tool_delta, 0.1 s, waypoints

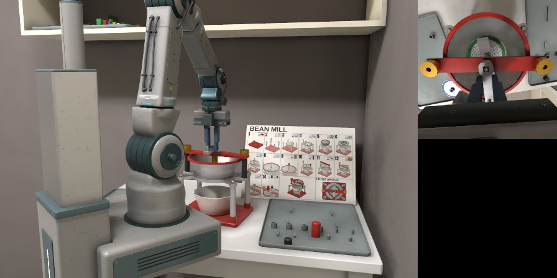R 9 254 1292, 0 100 0, 94 0 -35, 17. Base. Camera 495, 0 17 98, 100 0 0

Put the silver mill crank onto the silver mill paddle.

R500500506500500500484 B501500500
